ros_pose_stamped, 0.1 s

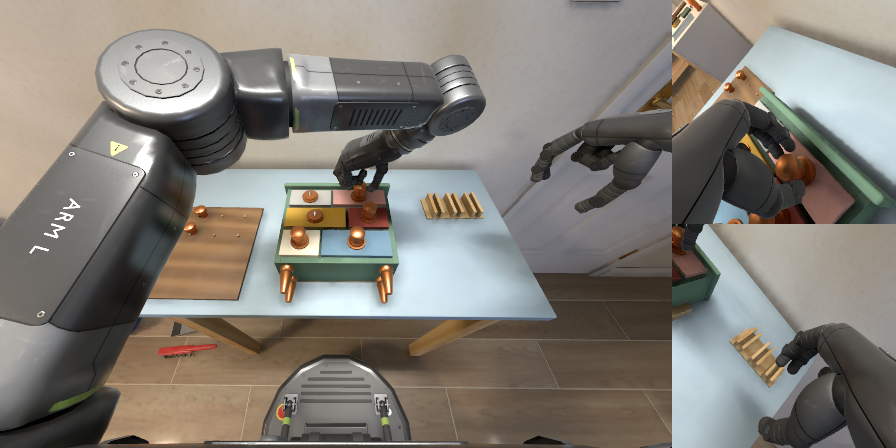R 381 -346 229, 0 0 -100, 94 33 0, 55, tips 15 12 125, 24 81 125, 6 82 125, -10 40 66, -22 39 59. L 488 -55 138, 0 0 -100, -31 -95 0, 30, tips 16 -24 124, 24 -69 125, 7 -69 125, -10 -41 66, -21 -39 59. Base. Head 0 46. Camera 134 -4 468, 60 0 -80, 0 -100 0
right_pose: {position: {x: 0.3814, y: -0.3457, z: 0.2292}, orientation: {x: -0.578, y: -0.816, z: 0.002, w: 0.001}}
right_gripper: {position: 0.0545}
right_thumb: {thumb_x: 0.0147, thumb_y: 0.0117, thumb_z: 0.1245}
right_index: {index_x: 0.0238, index_y: 0.0810, index_z: 0.1253}
right_middle: {middle_x: 0.0061, middle_y: 0.0815, middle_z: 0.1254}
right_ring: {ring_x: -0.0100, ring_y: 0.0399, ring_z: 0.0661}
right_little: {little_x: -0.0216, little_y: 0.0387, little_z: 0.0594}
left_pose: {position: {x: 0.4876, y: -0.0551, z: 0.1376}, orientation: {x: 0.987, y: -0.158, z: 0.003, w: 0.002}}
left_gripper: {position: 0.0299}
left_thumb: {thumb_x: 0.0156, thumb_y: -0.0240, thumb_z: 0.1245}
left_index: {index_x: 0.0237, index_y: -0.0689, index_z: 0.1251}
left_middle: {middle_x: 0.0066, middle_y: -0.0689, middle_z: 0.1249}
left_ring: {ring_x: -0.0097, ring_y: -0.0407, ring_z: 0.0656}
left_little: {little_x: -0.0210, little_y: -0.0386, little_z: 0.0595}
base: {forward: 0.0000, left: 0.0000, turn_left: 0.000}
head: {pan: 0.001, tilt: 0.800}

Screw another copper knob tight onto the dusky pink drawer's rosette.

right_pose: {position: {x: 0.3806, y: -0.3447, z: 0.2296}, orientation: {x: -0.578, y: -0.816, z: 0.002, w: 0.001}}
right_gripper: {position: 0.0547}
right_thumb: {thumb_x: 0.0148, thumb_y: 0.0110, thumb_z: 0.1245}
right_index: {index_x: 0.0238, index_y: 0.0808, index_z: 0.1253}
right_middle: {middle_x: 0.0061, middle_y: 0.0816, middle_z: 0.1254}
right_ring: {ring_x: -0.0100, ring_y: 0.0398, ring_z: 0.0661}
right_little: {little_x: -0.0212, little_y: 0.0392, little_z: 0.0591}
left_pose: {position: {x: 0.4857, y: -0.0545, z: 0.1369}, orientation: {x: 0.988, y: -0.156, z: 0.002, w: 0.000}}
left_thumb: {thumb_x: 0.0154, thumb_y: -0.0242, thumb_z: 0.1245}
left_middle: {middle_x: 0.0066, middle_y: -0.0683, middle_z: 0.1249}
left_ring: {ring_x: -0.0097, ring_y: -0.0407, ring_z: 0.0657}
left_little: {little_x: -0.0208, little_y: -0.0386, little_z: 0.0595}
